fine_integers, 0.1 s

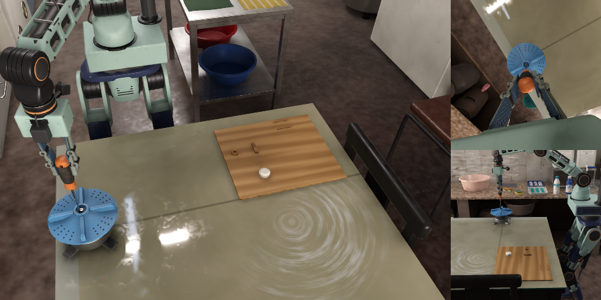R 633 -163 283, -2 1 -100, 23 97 0, 31. Base. Camera 1370 12 1009, -68 20 -71, 26 96 2
63344,-16329,28337,-3618,-30965,-39,3079,0,0,0

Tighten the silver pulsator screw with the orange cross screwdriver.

63043,-16104,28039,-3610,-30642,-266,3,-5,-7,-1
